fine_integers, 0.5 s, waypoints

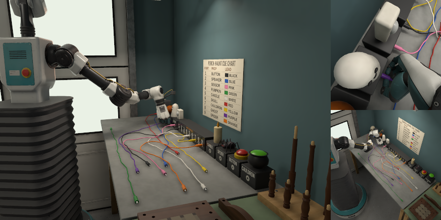R 405 -652 15, 51 -8 -85, -83 -31 -47, 6, tips 15 32 106, 18 61 108, 7 45 62, -10 43 56, -22 41 51. Base. Camera -1210 -772 419, 98 8 -19, 8 -100 -2
40453,-65241,1462,-22517,16766,-6989,584,1475,3195,10552,1824,6079,10825,677,4479,6250,-1021,4269,5606,-2189,4148,5117,0,0,0

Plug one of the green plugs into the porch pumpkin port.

39565,-62745,3779,-22526,16721,-6937,1012,1721,2888,10672,1753,6534,10782,577,4387,7284,-1005,4160,6410,-2144,3921,5680,-3,5,0
